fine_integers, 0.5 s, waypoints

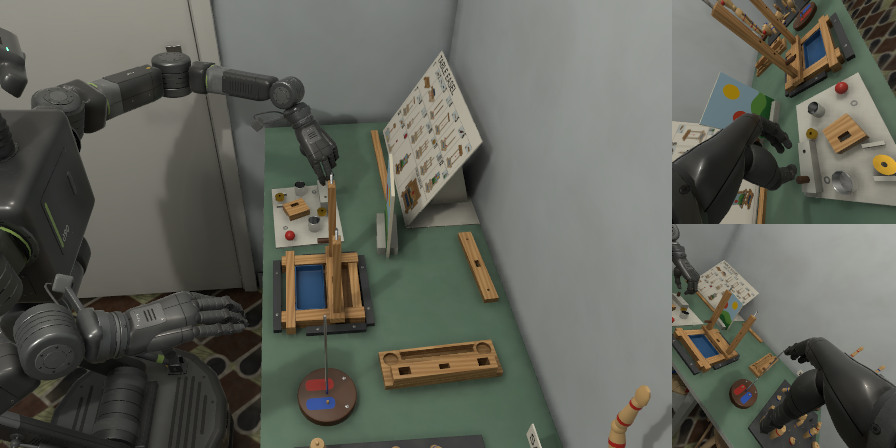R 371 -317 313, 38 18 -91, 82 38 42, 96, tips 15 -12 123, 21 106 124, 4 106 125, -13 107 122, -28 104 102. L 574 302 97, 20 10 -97, -44 90 0, 24, tips 15 -27 125, 24 -66 125, 7 -66 125, -10 -40 66, -22 -39 60. Base. Camera 535 -809 1021, 5 71 -71, 100 -7 0
37050,-31663,31337,15446,24105,5344,9600,1495,-1204,12306,2110,10564,12424,396,10633,12532,-1253,10668,12163,-2815,10436,10223,57434,30205,9651,-6583,28441,708,2386,1483,-2709,12458,2386,-6562,12544,654,-6628,12524,-1015,-4005,6584,-2161,-3931,5993,0,0,0

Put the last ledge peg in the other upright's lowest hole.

37051,-31657,31334,15452,24112,5352,9600,1492,-1200,12307,2113,10562,12425,393,10631,12533,-1256,10666,12164,-2816,10434,10224,58360,33842,7742,-9029,30006,-109,2333,1496,-2727,12388,2386,-6605,12545,649,-6580,12532,-1027,-4074,6500,-2136,-3934,5999,9,-16,-1
